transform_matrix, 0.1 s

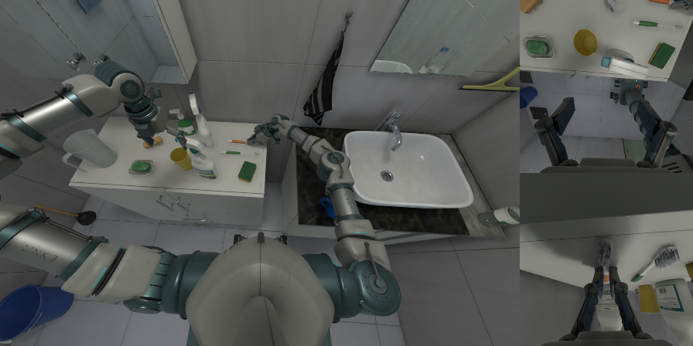R 651 68 869, 6 66 -75, -100 9 0, 9. L 418 310 1160, 0 0 -100, 0 -100 0, 96. Base. Camera 82 4 1624, 45 1 -89, 2 -100 0
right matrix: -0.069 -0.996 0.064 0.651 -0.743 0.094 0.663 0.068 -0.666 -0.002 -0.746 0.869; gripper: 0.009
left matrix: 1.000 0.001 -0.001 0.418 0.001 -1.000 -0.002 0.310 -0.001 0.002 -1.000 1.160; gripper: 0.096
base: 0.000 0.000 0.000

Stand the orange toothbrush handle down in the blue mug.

right matrix: -0.069 -0.996 0.065 0.651 -0.743 0.095 0.663 0.068 -0.666 -0.002 -0.746 0.877; gripper: 0.000
left matrix: 1.000 0.001 0.000 0.418 0.001 -1.000 -0.001 0.310 0.000 0.001 -1.000 1.160
